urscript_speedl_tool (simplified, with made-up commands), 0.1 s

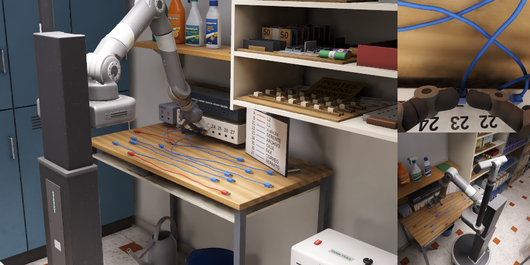R 6 683 2417, 34 81 48, -74 -9 67, 7, tips 0 -17 159, 30 94 177, 0 13 161, -30 94 177. Camera 1544, 0 27 96, 100 0 0

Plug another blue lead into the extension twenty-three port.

speedl(in_tool([-0.016, -0.006, 0.012, -0.07, 0.04, -0.04]), a=5)
rq_move(255)
set_thumb([0.000, 0.000, 0.000])
set_index([0.000, 0.000, 0.000])
set_middle([0.000, 0.000, 0.000])
set_ring([0.000, 0.000, 0.000])
